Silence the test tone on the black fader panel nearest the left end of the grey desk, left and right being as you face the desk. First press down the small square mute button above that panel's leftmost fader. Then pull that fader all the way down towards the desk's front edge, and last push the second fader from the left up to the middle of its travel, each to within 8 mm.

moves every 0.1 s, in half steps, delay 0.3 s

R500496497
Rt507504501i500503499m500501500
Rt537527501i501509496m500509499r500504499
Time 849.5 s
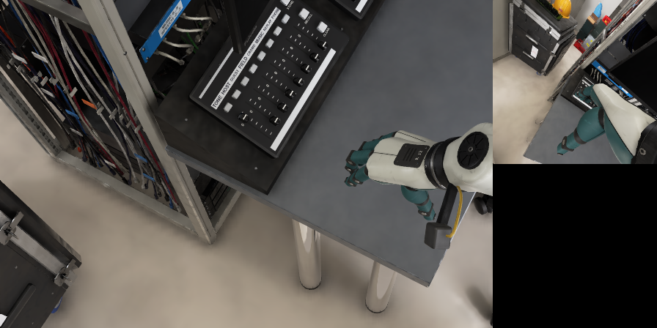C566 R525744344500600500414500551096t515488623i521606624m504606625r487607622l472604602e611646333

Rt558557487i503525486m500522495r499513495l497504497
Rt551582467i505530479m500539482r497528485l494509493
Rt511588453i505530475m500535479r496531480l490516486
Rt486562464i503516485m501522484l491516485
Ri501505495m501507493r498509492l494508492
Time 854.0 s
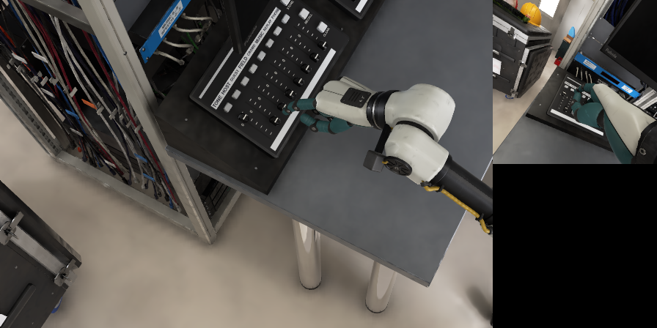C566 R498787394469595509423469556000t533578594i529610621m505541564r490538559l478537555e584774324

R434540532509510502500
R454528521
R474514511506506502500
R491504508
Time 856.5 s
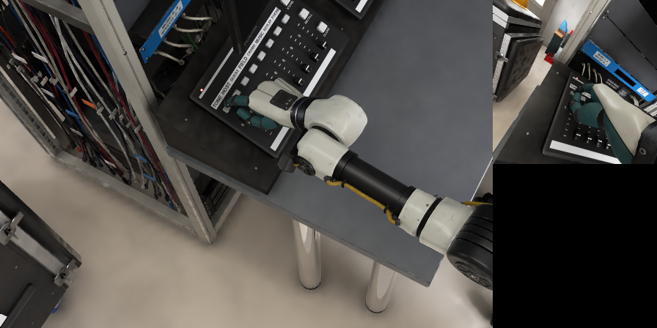C566 R474804407469593518429465560000t533578594i528608622m505541564r490538559l478537555e560755325

Ri500503499
R504496493498500496500
R508490488498500493500i500503499
R513496485498500493500i500503498
R519504485
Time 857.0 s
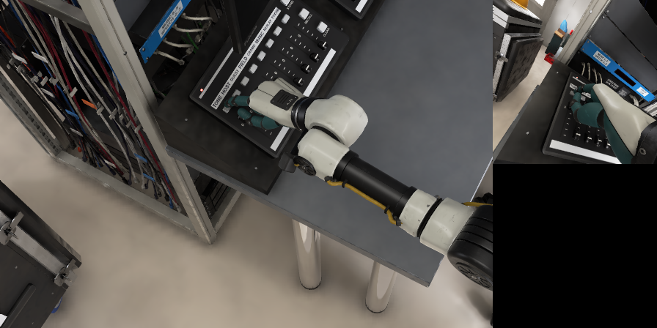C566 R475804407469593518429465560000t533578594i529609622m505541564r490538559l478537555e560755325

R527516481i501501499
R536522478i501497500
R542524473i500496501
R544522472
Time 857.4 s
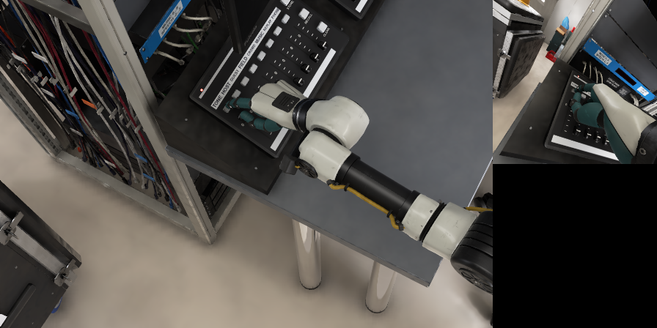C566 R477805405472594517427468561000t533578594i529614620m505541564r490538559l478537555e563761323

R540518474
R536516478i500498501
R526510483i500498501
R519508488
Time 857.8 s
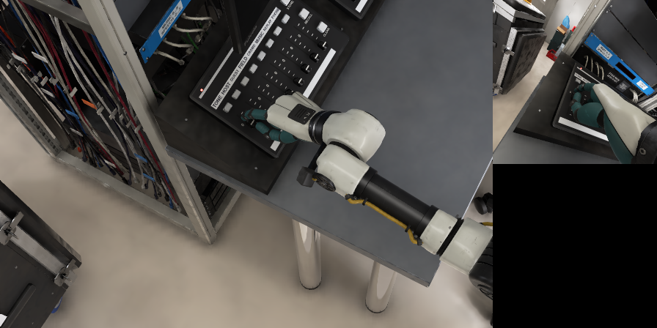C566 R485810400472595517427468561000t533578594i529611620m505541564r490538559l478537555e572771319

Ri499498501
R505498497
hold
Ri500500501
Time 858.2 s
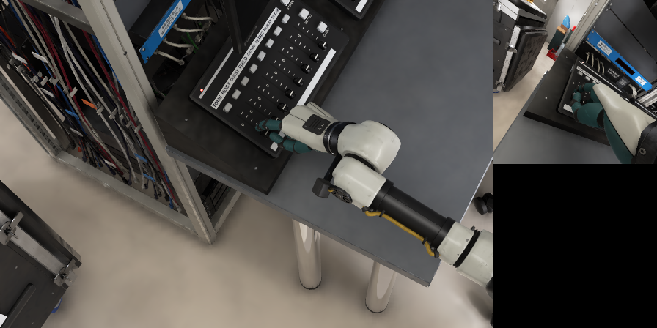C566 R489813397472595517427468561000t533578594i529609621m505541564r490538559l478537555e577774318

hold
hold
hold
R501494496
hold
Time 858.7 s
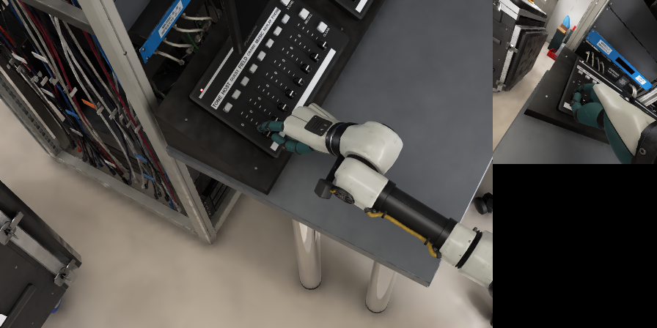C566 R490813397472595517427468561000t533578594i529610622m505541564r490538559l478537555e577775318

hold
R501496496
Ri500499500
hold
R503492497i500499499
R504480498500498500500i500500499
R511470499
